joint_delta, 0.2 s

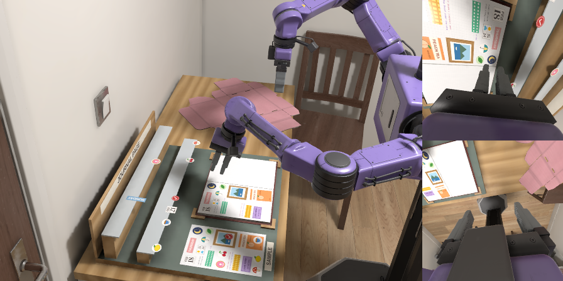R joints 143 24 58 96 106 100 -156, 458 -80 286, 0 0 -100, 0 -100 0, 94. L joints 88 39 93 88 47 98 110, 612 175 104, 27 0 -96, 96 0 27, 19. Torso joints 726. Base. Camera 455 1256 919, 14 -82 -55, -98 -18 2

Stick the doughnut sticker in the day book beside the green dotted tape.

R499501500502500498502500 L462519532539377378597500 T501
